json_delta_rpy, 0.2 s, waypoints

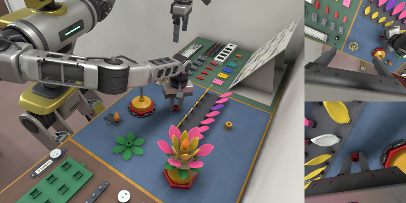R 447 127 21, 0 0 -100, -83 -55 0, 23. L 388 308 260, 0 0 -100, 0 -100 0, 110. Base. Camera 607 -522 633, -28 69 -66, 92 39 1

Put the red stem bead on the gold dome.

{"right": {"position": {"x": -43.1, "y": -12.3, "z": 79.5}, "rotation": {"roll": 0.1, "pitch": -0.2, "yaw": 5.7}, "grip": 0.18}, "left": {"position": {"x": -0.3, "y": 0.7, "z": -0.7}}, "base": {"forward": 0.3, "left": 0.1, "turn_left": 0.0}}
